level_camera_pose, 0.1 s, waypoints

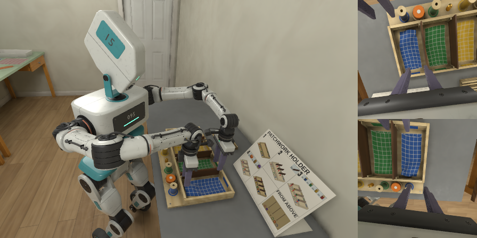R 78 662 548, 0 100 0, 13 0 -99, 44. L 242 665 652, -1 100 0, -19 -1 98, 45. Base. Camera 803, 4 53 84, 100 -7 0
R520666387500600500513500401044 L561666413499600500481499598045 B500500500

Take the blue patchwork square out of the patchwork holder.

R525670393501600500514500401036 L564671404500600500478500597037 B500500501
